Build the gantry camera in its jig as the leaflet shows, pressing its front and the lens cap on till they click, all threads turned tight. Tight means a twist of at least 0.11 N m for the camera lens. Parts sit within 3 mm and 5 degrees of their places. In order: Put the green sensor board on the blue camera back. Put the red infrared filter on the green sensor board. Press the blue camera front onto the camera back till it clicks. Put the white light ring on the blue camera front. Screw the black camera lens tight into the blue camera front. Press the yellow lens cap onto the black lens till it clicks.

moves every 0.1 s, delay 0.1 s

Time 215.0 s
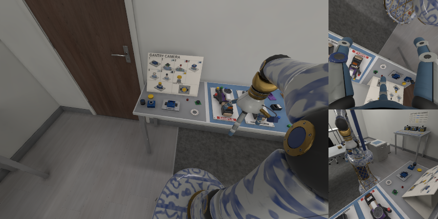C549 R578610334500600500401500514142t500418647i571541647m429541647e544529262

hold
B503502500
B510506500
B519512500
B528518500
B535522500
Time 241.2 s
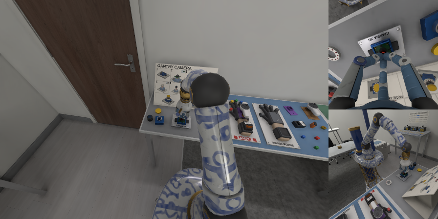C549 R527663380500600500448500586001t500491647i507504647m493504647e526553312

R500504500t500501499i498499499m502499499
R501504500t500504498i494496497m507496497
R500505499t500505497i493496496
R500506499
Rt500505498
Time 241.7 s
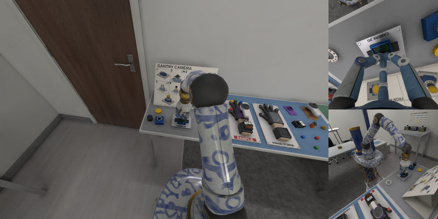C549 R527665380500600501448499586000t500492647i507503647m494503647e526553313

Rt500507497i490495495m509495496
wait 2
R500501500t500505497i493496495m506497496
R496495500499498500500t500494499i503503498m495503499
R485489501500492501500t500482500i515509500m483510500
R472484501500486500500t500479500i519512500m480512500
R459487502500480500500t500483500e484501496
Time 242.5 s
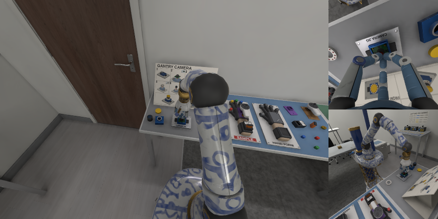C549 R524662380499600500444499583007t500487646i509505646m491505646e526553312

R449493504500476500500
R446497503500475500500i504502500m496502500
R448499503500477500500
R458504503500482500500
R470510502500488500500
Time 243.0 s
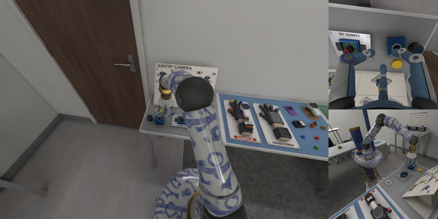C549 R495658381500600500413500549044t500470646i526515647m474515647e515557313

R484511501
R495509500500499501500
R500506500
hold
hold
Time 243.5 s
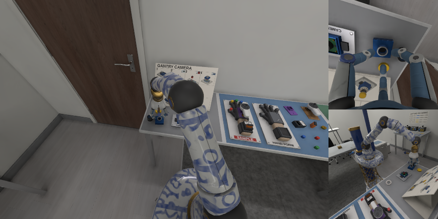C549 R488663382500600500409500542044t500470646i526515647m474515647e513560315

hold
hold
R501504498
R501509497
R501514498
R501516499
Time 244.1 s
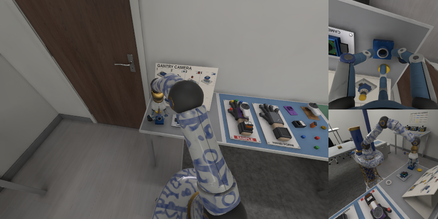C549 R489665381500600500409500542044t500470646i526515647m474515647e513560315

R501513499
R500508500
R500504500
hold
hold
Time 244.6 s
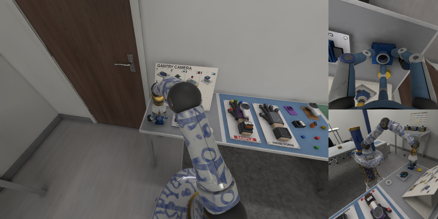C549 R489671381500600500409500542044t500470646i526515647m474515647e512563317

Rt500504500i496498500m504498500
hold
Rt500504500i495498500
Rt500504500i495497500m505497500
Rt500504500i495497500
Rt500504500i495497500m505497500
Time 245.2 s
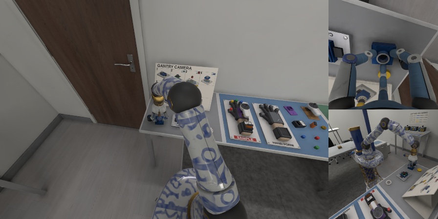C549 R489671381499600500409500542035t500475646i522513647m477513647e513563317

Rt500504500i495497500m505497500
Rt500501500i498499499m501499499
Rt500507497i490494495m509495496
Rt500513494i483490491m517490491
Rt500517491i480488488m522487487
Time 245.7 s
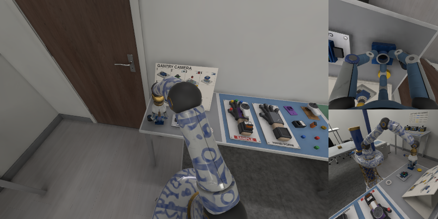C549 R489671381500600500409500542027t500478646i518511646m481511646e513563317

Rt500516492m520488488
R501497500i481489489
R502491500t500515493
R510484499501501500500
R522476499501503500500
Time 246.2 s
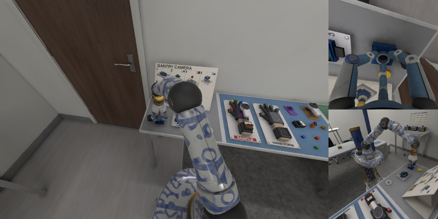C549 R490668381500600500409500542025t500479645i517510646m482510646e514560315

R536473499500504500500
R548474498499505500500
R555477498499506500500
R557481497500506499500
R548494498500505499500e516492495
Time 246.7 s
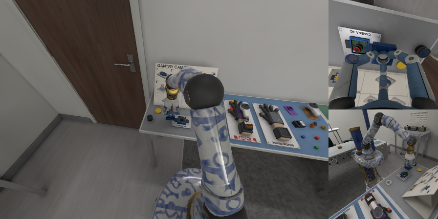C549 R514655380499600500414499551025t500479646i517510646m482510646e527550309

R533512499499504500500e509502505
R518521500i482489490m519487489e504507509
R507518500500501499500
R501510499
R500504499
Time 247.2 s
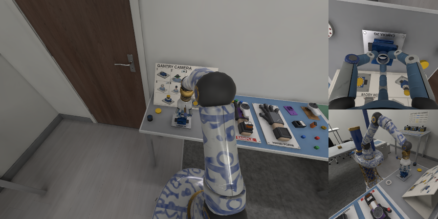C549 R527661380500600500416500555025t500479646i517510646m482510646e529552312

hold
R500499500
hold
hold
R499500500500497500500
R499501500500494501500
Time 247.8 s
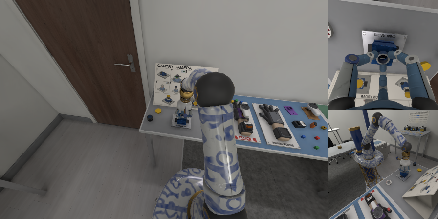C549 R527662379500600500416500555025t500479646i517510646m482510646e529552312

R499503500500495501500
R500504500
R500504500
R500504500
R500506500
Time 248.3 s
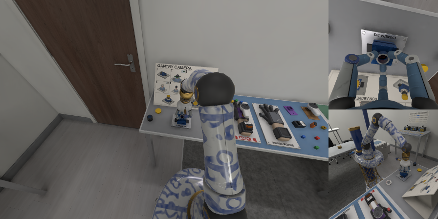C549 R526664380499600500413499550025t500479646i517510646m482510646e530553313

R500508500
R500509500
R500513500
R500513500i481489489m520489489
hold
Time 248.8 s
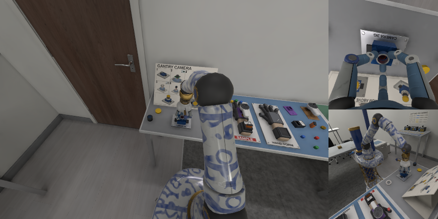C549 R527665380500600501413499550025t500479645i517510645m481510645e530554315

hold
R499508500
R499505500
R500501500
R500498500
hold
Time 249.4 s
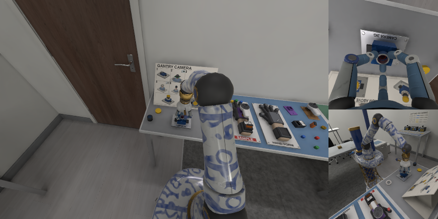C549 R527665380500600500413500550025t500478645i517510645m482510645e530553314

R500498500
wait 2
Rt500508497i490494495m511494495
Rt500500499i499500500m501500500
Rt500499500i501500500m499500500
Rt500499500i501501500m499501500
Rt500499500
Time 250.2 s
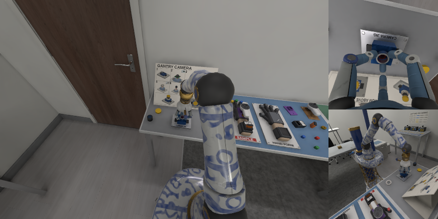C549 R527665380499600500413499550029t500476646i518511646m480510646e530553314

Ri500500499m500500499
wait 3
R502494499t500498500i502501500m498501500
R506489497500498500500t500491501i509505501m492505501
R520488491500492500500t500485501i515508501m486509501
R535489485500486500500t500487501i514508501m487508501
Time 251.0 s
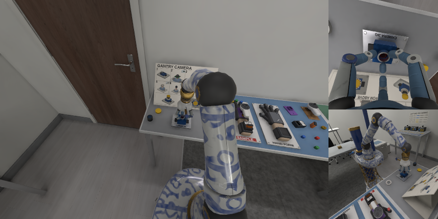C549 R528662379499600500413499548035t500473646i521512645m478512646e531552312

R547495480500482500500t500491500
R554502477500480499500i505503500m496503500
R556505476500479499500
R555506477499479500500
R546510480499483500500
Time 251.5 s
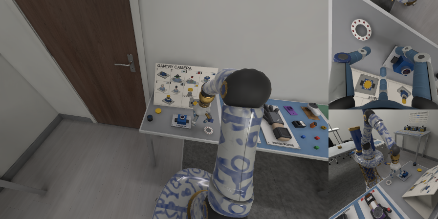C549 R554661368500600501401499517065t500459647i535520646m465520647e545546305

R534514485500488499500
R519514492500494499500
R507512497
R501507500
hold
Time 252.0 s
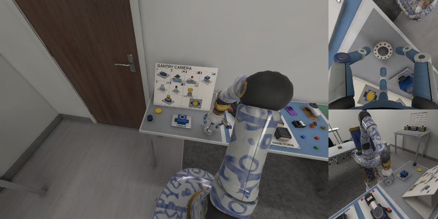C549 R570668362499600500400499497066t500459647i535520646m465520646e555547306

hold
R500500500
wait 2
R500504500500499500500
R500510500
R500514500e498507508
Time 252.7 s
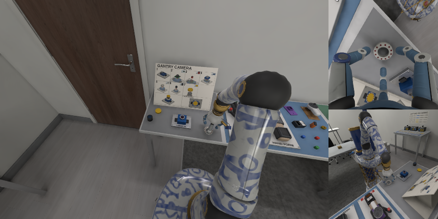C549 R570669362500600500400500497066t500459647i535520646m465520646e555548307

R500516500
R499513500
R500508500
R500504500
hold
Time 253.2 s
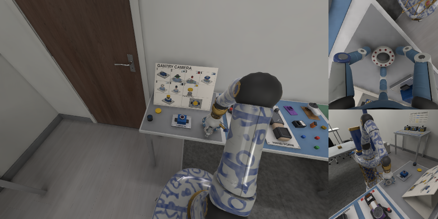C549 R570676362500600500400500497066t500459647i535520646m465520646e555551310

hold
Rt500505500i496498500m504498500
hold
Rt500505500
Rt500505500i496498500m504498500
Rt500505500i496498500m504498500
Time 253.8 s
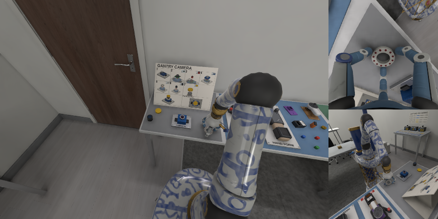C549 R570676362500600500400500497060t500463647i534519646m467519646e555551310

Rt500505500m504497500
Rt500505500i496498500m504497500
Rt500506500i496498500m504497500
Ri496498500m500499500
Rt500503498i498499499m503498499
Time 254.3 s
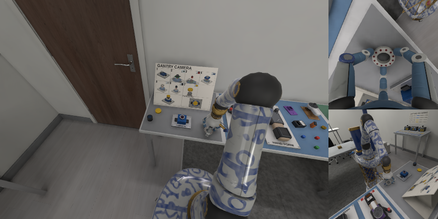C549 R570676362500600500400500497052t500467647i530517647m470517647e555551310

Rt500507498i494496498m507496498
Rt500510496i490494496m512493496
R499497500
R497491500i490494497
R489483504500495500500
R476477510500488500500
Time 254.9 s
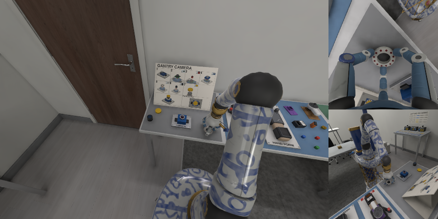C549 R569673362500600500400500496049t500469646i529517646m471517646e553549308

R462475516500483500500
R451477521500480500500
R445479524500479500500
R444480524500478500500
R449485522500480500500
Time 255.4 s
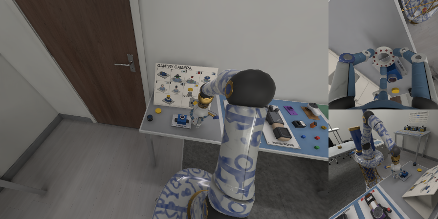C549 R547661371500600500406500465049t500469646i529517646m471517646e546547307

R456493519500485501500
R469501513500491501500
R485508506
R496508501
R500504500
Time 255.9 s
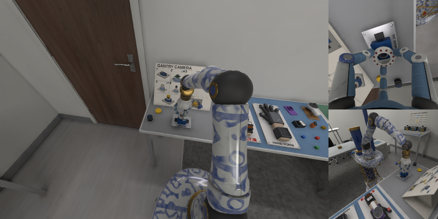C549 R527659380500600500417500444049t500469646i529517646m471517646e539551313

R501501500
hold
Rt500508498m512494496
hold
hold
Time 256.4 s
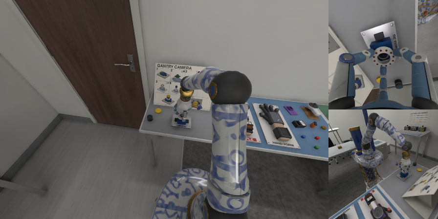C549 R527660380500600500417500444049t500469646i529517646m471517646e539552313

R501500500500499500500
R503500500500498500500
R503501501500498500500
hold
R500501500
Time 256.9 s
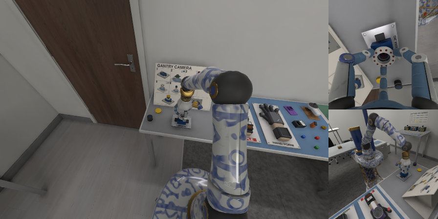C549 R528660380500600500418500442049t500469646i529517646m472517646e540552313

R500503499
R500504500
R500504500
R500504500
R500505500
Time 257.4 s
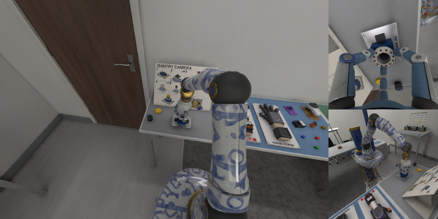C549 R528662380500600500418500442049t500469646i529517646m472517646e540553314

R500505500
R500505499
Ri489495497m511494497
R500501500
hold
